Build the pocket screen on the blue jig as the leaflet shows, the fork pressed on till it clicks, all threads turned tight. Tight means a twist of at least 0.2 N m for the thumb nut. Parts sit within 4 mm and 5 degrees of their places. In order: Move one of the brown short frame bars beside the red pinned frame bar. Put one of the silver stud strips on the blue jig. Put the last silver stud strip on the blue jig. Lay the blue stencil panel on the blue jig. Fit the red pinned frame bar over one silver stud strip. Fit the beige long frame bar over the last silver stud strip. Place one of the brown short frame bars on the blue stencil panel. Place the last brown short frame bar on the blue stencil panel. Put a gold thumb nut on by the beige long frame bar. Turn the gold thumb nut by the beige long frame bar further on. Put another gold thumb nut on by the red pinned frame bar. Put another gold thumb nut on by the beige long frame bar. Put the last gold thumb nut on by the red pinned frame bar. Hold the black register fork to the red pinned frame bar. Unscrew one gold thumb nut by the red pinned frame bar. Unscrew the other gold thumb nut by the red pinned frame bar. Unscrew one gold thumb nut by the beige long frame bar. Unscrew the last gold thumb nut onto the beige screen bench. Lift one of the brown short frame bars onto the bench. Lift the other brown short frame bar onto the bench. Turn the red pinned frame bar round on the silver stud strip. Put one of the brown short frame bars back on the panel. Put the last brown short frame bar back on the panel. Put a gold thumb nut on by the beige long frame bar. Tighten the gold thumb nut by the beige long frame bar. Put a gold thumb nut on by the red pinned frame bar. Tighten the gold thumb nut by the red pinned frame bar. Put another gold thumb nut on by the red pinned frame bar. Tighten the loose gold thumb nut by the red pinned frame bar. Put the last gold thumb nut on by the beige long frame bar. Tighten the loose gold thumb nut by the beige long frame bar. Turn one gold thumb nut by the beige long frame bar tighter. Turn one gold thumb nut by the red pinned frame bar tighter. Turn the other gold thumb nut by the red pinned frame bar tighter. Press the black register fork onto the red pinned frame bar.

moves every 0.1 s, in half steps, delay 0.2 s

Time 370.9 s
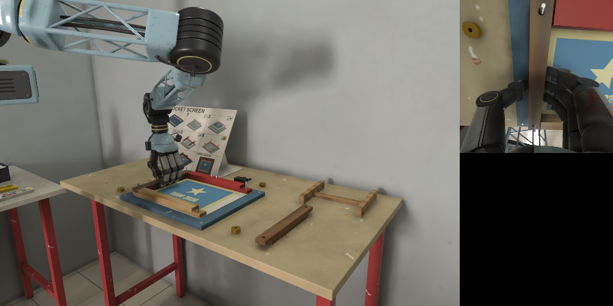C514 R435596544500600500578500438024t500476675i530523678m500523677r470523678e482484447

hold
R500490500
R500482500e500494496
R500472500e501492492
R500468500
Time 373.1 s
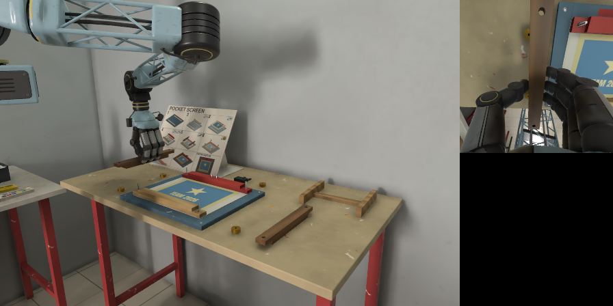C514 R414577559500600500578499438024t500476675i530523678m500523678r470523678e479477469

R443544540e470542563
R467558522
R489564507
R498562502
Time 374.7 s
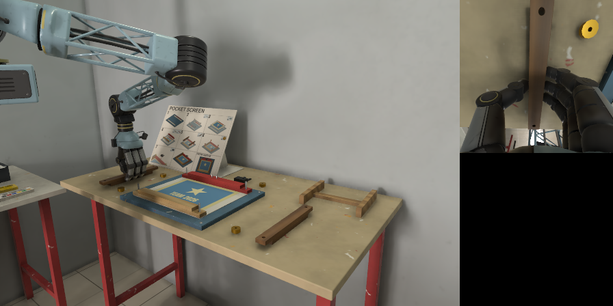C514 R395599572500600500578500438024t500476675i530523678m500523678r470523678e470494491

R500506500
R500500500
hold
hold
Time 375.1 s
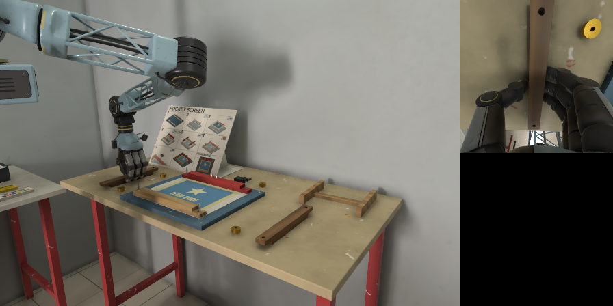C514 R395600572500600500578500438024t500476675i530523678m500523678r470523678e469494491

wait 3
Rt500521492i500486496m500487496r500486496
Rt500508498i500495499m500495499r500495499
Rt500499500i500501500m500501500r500501500
hold
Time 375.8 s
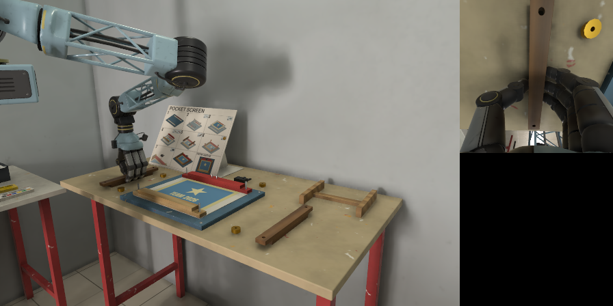C514 R395600572500600500578500438024t500476675i530523678m500523678r470523678e469494491

Ri500501500m500501500r500501500
Rt500500499i500501500m500501500r500501500
Rt500498500i500503500m500503500r500503500
Rt500493500i500508500m500507500r500508500
Rt500492500i500506500
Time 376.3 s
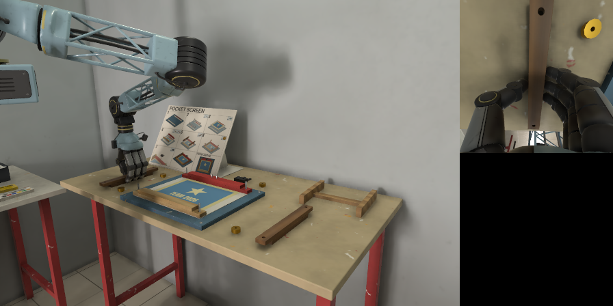C514 R395600572500600500578500438029t500473675i530525678m500525678r470525678e469494491

Rt500494501r500505500
Rt500498501
hold
hold
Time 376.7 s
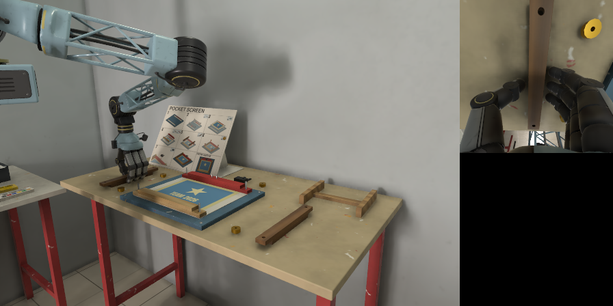C514 R395600572500600500578500438042t500466676i530531678m500531678r470532678e469494491

hold
R500480500
R502458498
R515430496502506498500e516458484
R529418489506512499500e525456461
R561428479519526494500e538462418
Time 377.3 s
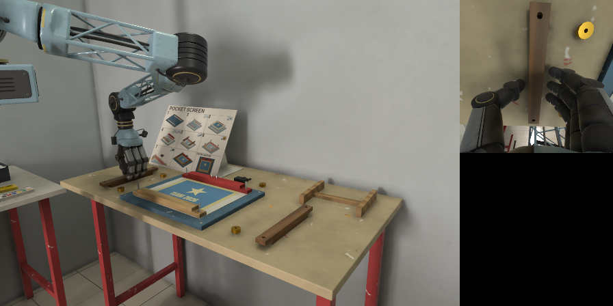C514 R395595572500600500578500438042t500466676i530531678m500531678r470532678e470492491

R586450468531538490500e544480378
R599476459542546489500e537508355
R597494459546548487500e528534346
R595502463544550489500e514554351
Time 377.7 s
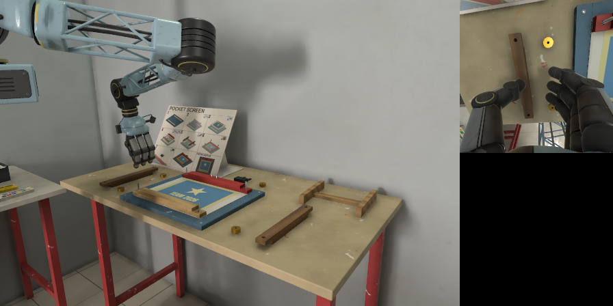C514 R409581568507599515564507424042t500466676i530531678m500531678r470532678e477484476

R599502463539554493500e501564357
R605502462530560502500e489564370
R611502463521564509500e485556385
R613500465510566515500e485542408
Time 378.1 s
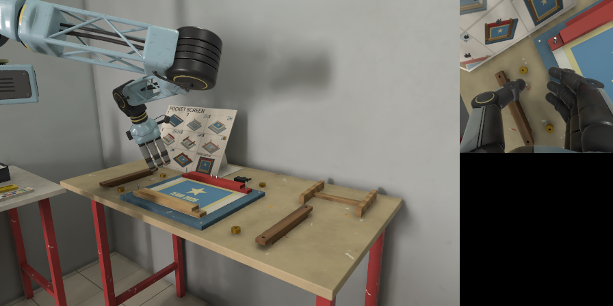C514 R429581561521590537535528411042t500466676i530531678m500531678r470532678e480493446

R613502465502564520500e486530432
R608500468491560527500e493512461
R604500470482554532500e499496488
R604498474473550537500e505488511
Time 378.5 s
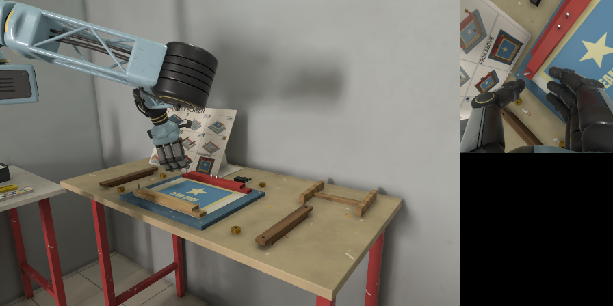C514 R452581553526592531488535407042t500466676i530531678m500532678r470532678e477502426

R604500474470548537500e507486525
R598506475474542531500e505492527
R585516476479534524500e503498523
R556528482488522515500e499510512
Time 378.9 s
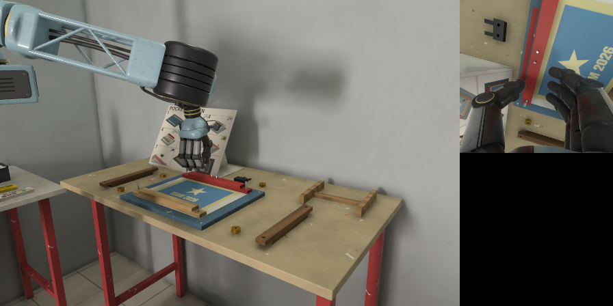C514 R473581547508599508450511414042t500466676i530531678m500532678r470532678e477501426

R527534493495510505500
R506524499
hold
hold
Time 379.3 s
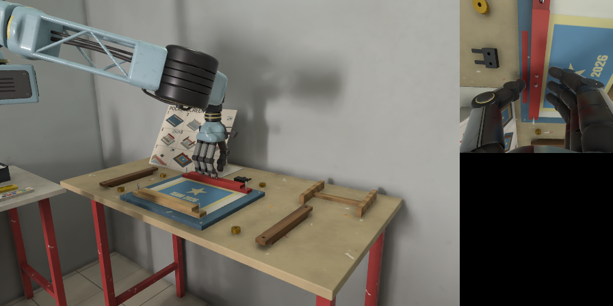C514 R483587544499600500439499421042t500466676i530531678m500532678r470532678e477503429

hold
R498502502
R498508502e504490504
R500512500500502500500e505482507
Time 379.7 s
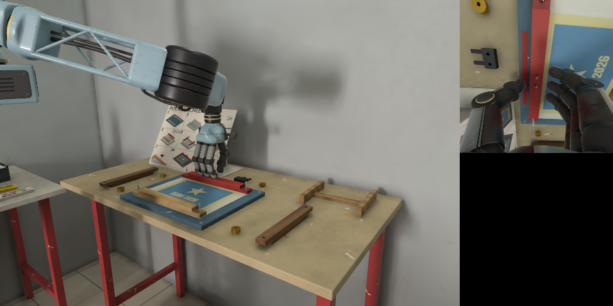C514 R483587544500600500439500421042t500466676i530531678m500532678r470532678e477503429

R502512500e507476507
R500510500e505482507
R500510500
R500512500
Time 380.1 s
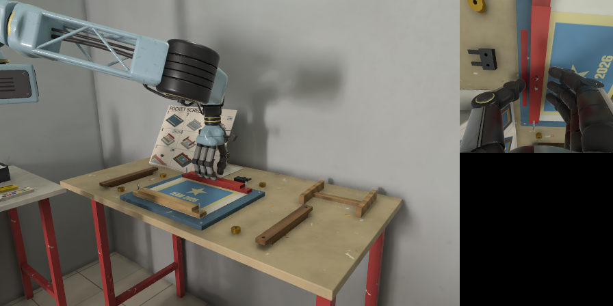C514 R482590544500600500438500421042t500466676i530531678m500532678r470532678e478500430

R500514498
R500512500
R498510500
R498510500
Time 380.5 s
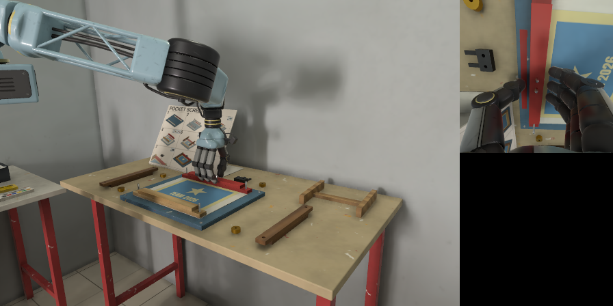C514 R483592544500600500438500421042t500466676i530531678m500532678r470532678e478500431

R500512500
R500512500
R500508502
hold
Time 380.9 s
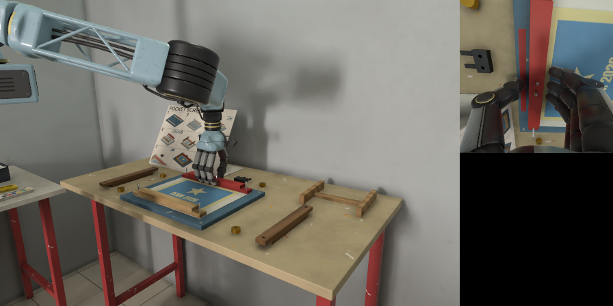C514 R483595544500600500438500421042t500466676i530531678m500532678r470532678e478501431

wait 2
Rt500503500i500497500m500497500r500496500
Rt500507500i500493500m500494500r500493500
Rt500510500i500490500m500491500r500490500
Rt500512500i500489500m500489500r500489500
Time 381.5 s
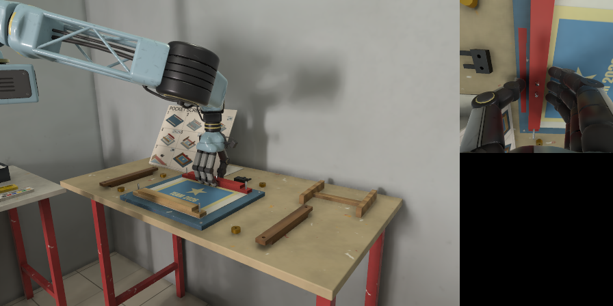C514 R482595544500600500438500421040t500468676i530530678m500530678r470530678e478501431

Rt500502499i500499499m500499499r500498499
Rt500511495i500495497m500496498r500495497
Rt500522490i500489495m500490496r500489495
Rt500530486i500484494m500485495r500484494
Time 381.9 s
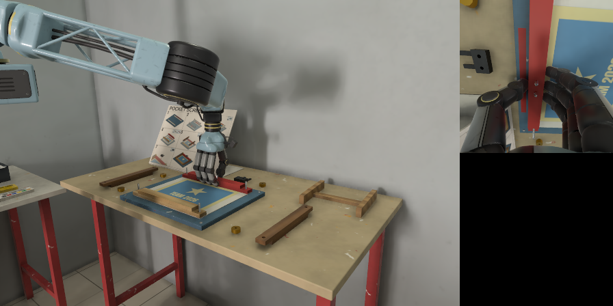C514 R482595544500600500438500421028t500473677i530524678m500524678r470524679e478501431

Rt500528487i500484495
Rt500527488
Rm500485495r500484495
hold
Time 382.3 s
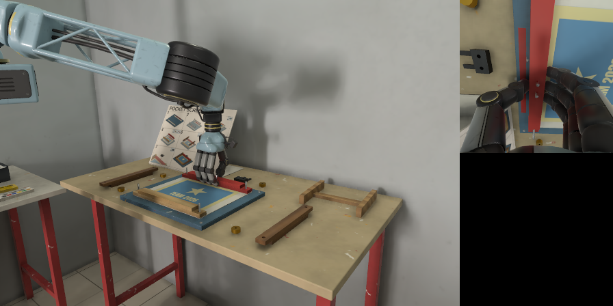C514 R482595544500600500438500421024t500476675i530524677m500524677r470523678e478501431

hold
R500488500
R500476500
R500462500
R498456500
R500454500e504480496
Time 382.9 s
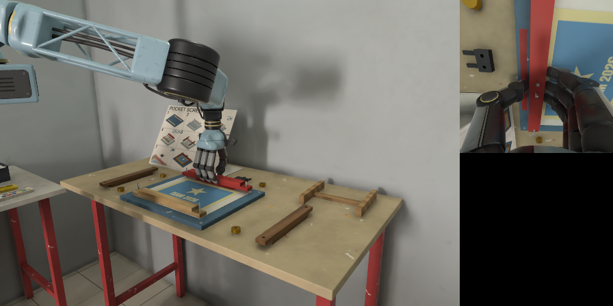C514 R483592544500600500438500421024t500476675i530524678m500524677r470523678e478500431

R500460498e504482498
R500474498e502490498
hold
hold
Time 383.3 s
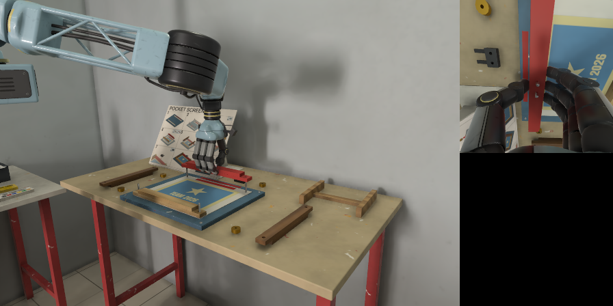C514 R482584544500600500438500421024t500476675i530524678m500524677r470523678e479496430

hold
R496482498
R491464491500498500500
R477460471500492500500
R465472454498480500500e498486451
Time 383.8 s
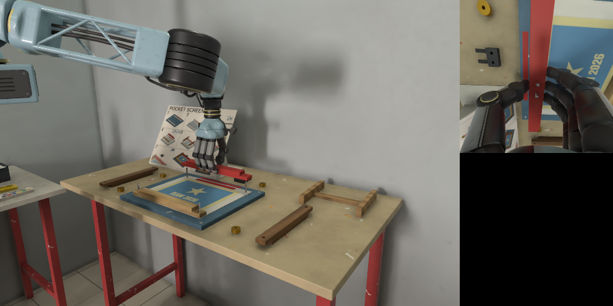C514 R482583544499600500438500421024t500476675i530524678m500524677r470523678e479495430

R467486456500460500500
R477496471500442502500
R488500484498432502500
R491500489498430502500e503480494
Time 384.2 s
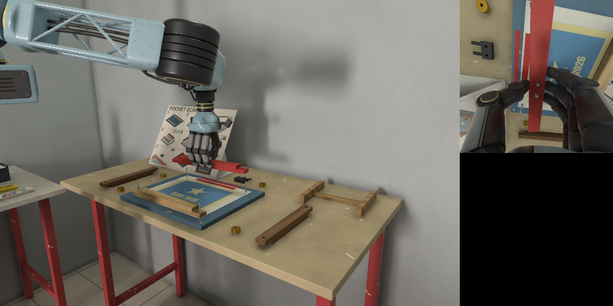C514 R476577536500600501455501411024t500476675i530524678m500524677r470523678e479489421

R491498489500430500500e501484490
R491500489500430500500e501486492
R491498489500430500500
R493498491500430502500
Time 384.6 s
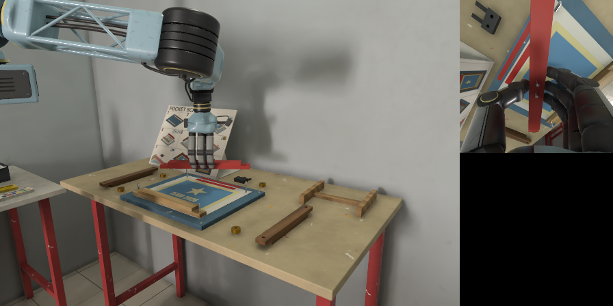C514 R474577534500600500496500400024t500476675i530524678m500524677r470523678e480486420

R493498489500430502500e501482494
R493500491500430502500e501486494
R495500495500430500500e502482498
R500498500500430500500
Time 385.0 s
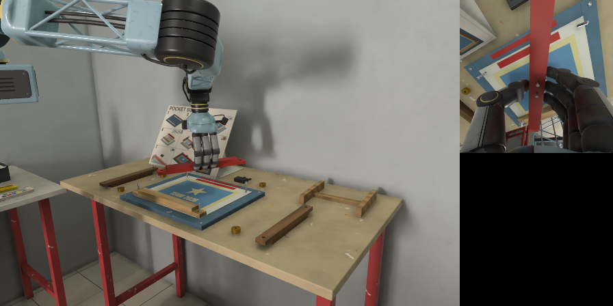C514 R473577532500600500550500413024t500476675i530524678m500524677r470523678e480482419

R504498504500430502500e503482506
R507498507500430502500
R507500509500430500500e503488510
R507498509500430500500e503488510
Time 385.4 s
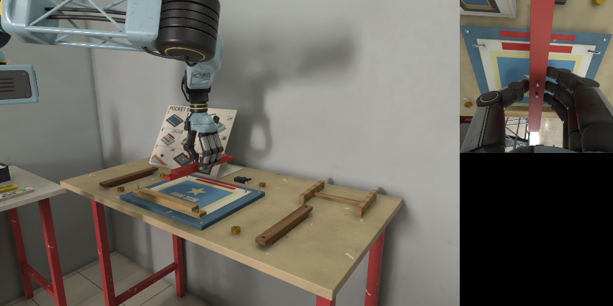C514 R473577532500600500582500443024t500476675i530524678m500524677r470523678e481478420

R505500509500430500500e503488512
R509498509500430500500e503486512
R509498511500430500500e503488512
R509500511500430500500
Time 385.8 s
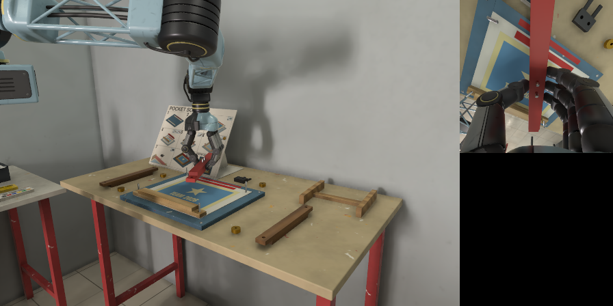C514 R474577533500600500599500489024t500476675i530524678m500524677r470523678e481476422

R507500511500430500500
R509498511500430500500e502488516
R511498511500430502500e502490516
R514500516500434502500e502498518
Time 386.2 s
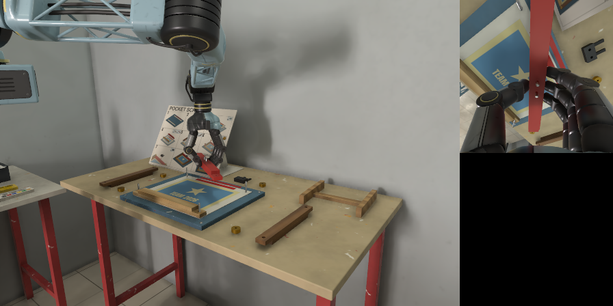C514 R476577536501600500593499538024t500476675i530524678m500524677r470523678e482473426

R523510529500450500500
R532520540500468500500
R524534533500484500500
R512536518
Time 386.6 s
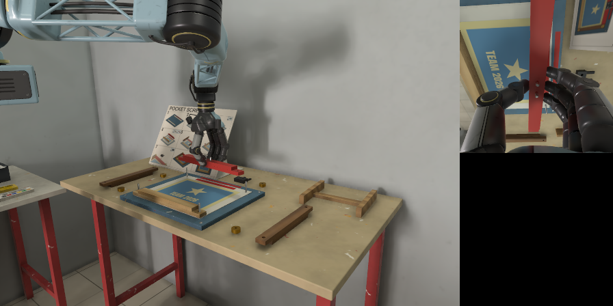C514 R479577539500600500567500574024t500476675i530524678m500524677r470523678e482472430

R502524502t500526489i500483494
hold
hold
hold
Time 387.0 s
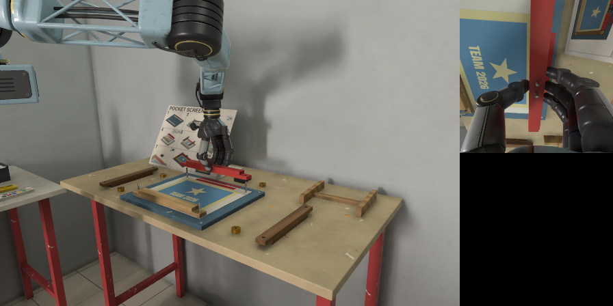C514 R482584544500600499562500579024t500476675i530524678m500524677r470523678e483475435

R500502500504500496500
R502506500509500493500
R500510498511502493500
R500510498
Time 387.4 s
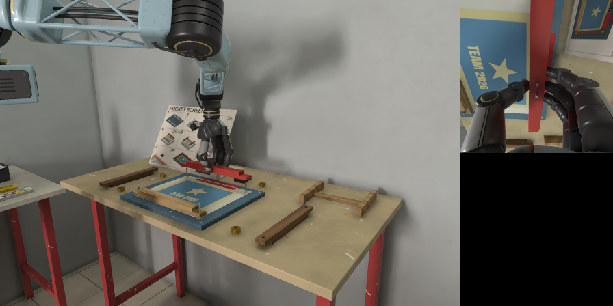C514 R482584544501600501562499579024t500476675i530523678m500523677r470523678e483475434

R500512500
R500512502e498516498
R498512500e498516498
R500510498
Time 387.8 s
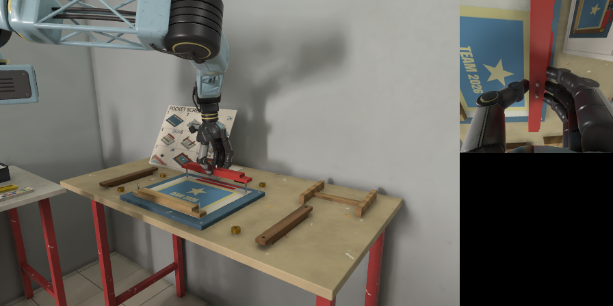C514 R483586544504600505562493578024t500476675i530523677m500523677r470523678e482477432

R500510500
R500512500
R500512500
R500512500
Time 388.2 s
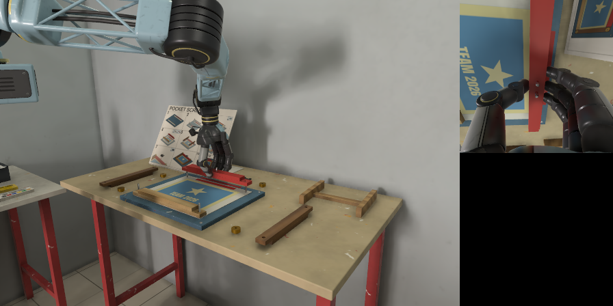C514 R482589544504600505562493578024t500476675i530523677m500523677r470523678e482479432

R498512500
R498512500
R500510500
R500510500
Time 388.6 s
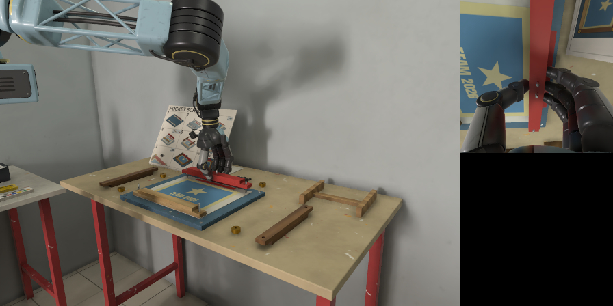C514 R482591544504600505562493578024t500476675i530523677m500523677r470523678e482481432

R500512500
R500512500
R500512500
R500510500
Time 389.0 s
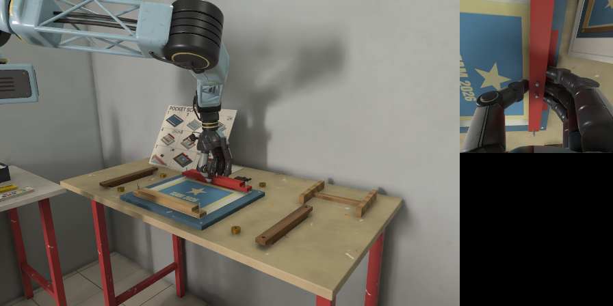C514 R482594544504600505562493578024t500476675i530523677m500523677r470523678e482482433

R500508498
R500500500
hold
R500500500
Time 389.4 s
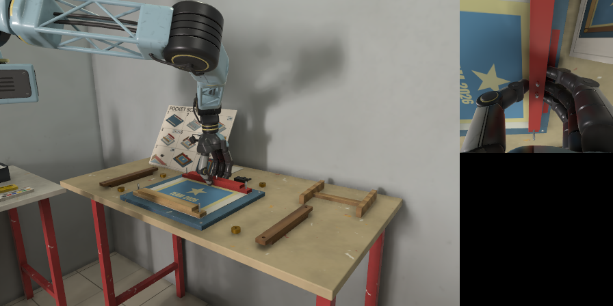C514 R482596544504600505562493578024t500476675i530523677m500523677r470523678e482483433

hold
Rt500525489m500484494r500483494
hold
Rt500524490i500484495m500485495r500484494
Rt500512496i500492498m500493498r500492498
Rt500500499i500500501m500500501r500500501
Rt500499500i500501500m500501500r500501500
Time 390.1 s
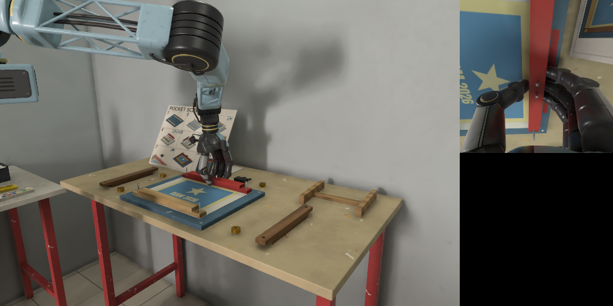C514 R482596544504600505562493578024t500476675i530523678m500523677r470523678e482483433

hold
Rt500499500i500501499m500501499r500501499
Ri500501500m500501500r500501500
Rt500495500i500505500m500505500r500505500
Rt500493500m500505500r500505500
Rt500492501
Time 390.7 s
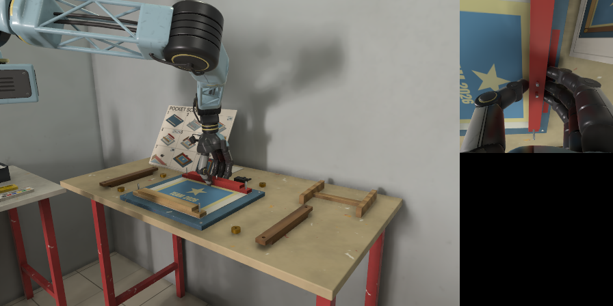C514 R482596544504600505562493578029t500474675i530526678m500526678r470526678e482483433

Rt500493501
Rt500494501
Rt500495501
hold
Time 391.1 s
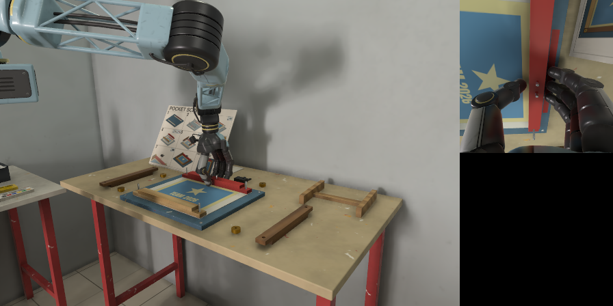C514 R482596544504600505562493578040t500467675i530530678m500531678r470530678e482483433

Rt500497501
hold
R500498498t500496501i500501500m500501500r500501500
R500480498
R505458493t500498501
R517434474504508496500t500502500i500501500e501456460
R530430451509520491500t500503500e495458423
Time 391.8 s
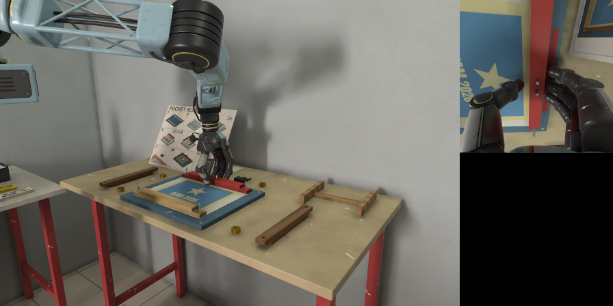C514 R483593544504600505562493578045t500463676i530531678m500531678r470531678e482482433

R545450423516532480500e485472385
R553478406524540471500e474494364
R558496398528546465500e462520357
R558502400530552465500e452548359
